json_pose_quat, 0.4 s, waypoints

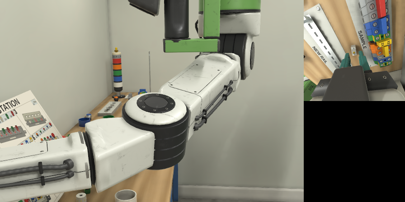R 776 458 60, 0 0 -100, 99 -17 0, 29. Base. Camera 411 796 459, 13 -96 -23, -99 -13 -3
{"arm": {"position": [0.776, 0.458, 0.060], "rotation": [0.001, -0.763, -0.646, 0.001], "gripper": 0.029}, "base": [0.000, 0.000, 0.000]}

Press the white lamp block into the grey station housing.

{"arm": {"position": [0.774, 0.458, 0.030], "rotation": [0.001, -0.765, -0.644, 0.001]}, "base": [0.000, 0.000, -0.001]}
